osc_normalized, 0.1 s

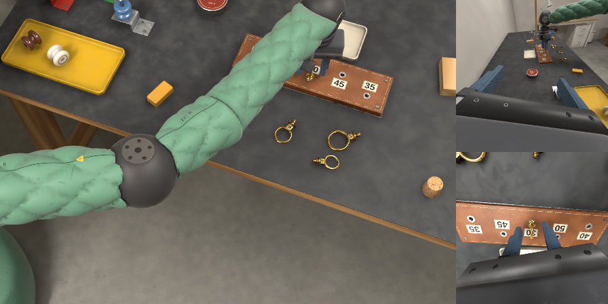R 1053 -308 51, 0 1 -100, -81 59 0, 40. L 828 211 233, 54 -80 -24, -83 -48 -29, 110. Camera 455 -925 1301, 24 39 -89, 84 -54 -1

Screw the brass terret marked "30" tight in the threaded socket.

[0.005, 0.000, -0.001, -0.011, 0.008, 0.341, 0.27, -0.002, 0.001, 0.002, 0.000, 0.000, 0.000, -1.00]
